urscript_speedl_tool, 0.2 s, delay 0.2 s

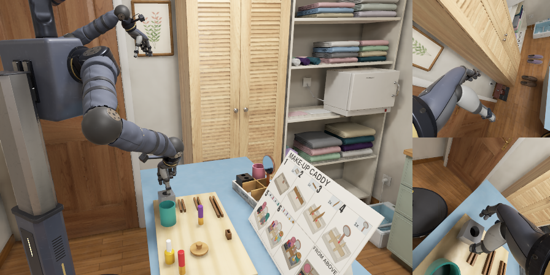R -174 533 1001, 0 100 0, -39 0 92, 75, tips 15 2 125, 23 92 126, 6 92 126, -10 41 66, -21 39 60. L -331 55 1554, 0 100 0, -49 0 -87, 96, tips 15 12 123, 21 -106 124, 4 -106 125, -13 -107 122, -28 -104 102. Base. Camera 632, -1 32 95, 100 3 0

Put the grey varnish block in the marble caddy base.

speedl(in_tool([-0.003, -0.001, 0.062, 0.00, 0.00, 0.00]), a=5) # right
rq_move(107) # right
set_thumb([0.000, 0.048, 0.000]) # right
set_index([0.000, -0.045, 0.000]) # right
set_middle([0.000, -0.049, 0.000]) # right
set_ring([0.000, 0.000, 0.000]) # right
set_little([0.000, 0.000, 0.000]) # right
speedl(in_tool([0.000, 0.000, 0.000, 0.00, 0.00, 0.00]), a=5) # left
rq_move(0) # left
set_thumb([0.000, 0.000, 0.000]) # left
set_index([0.000, 0.000, 0.000]) # left
set_middle([0.000, 0.000, 0.000]) # left
set_ring([0.000, 0.000, 0.000]) # left
set_little([0.000, 0.000, 0.000]) # left
set_base([0.000, 0.000, 0.00])
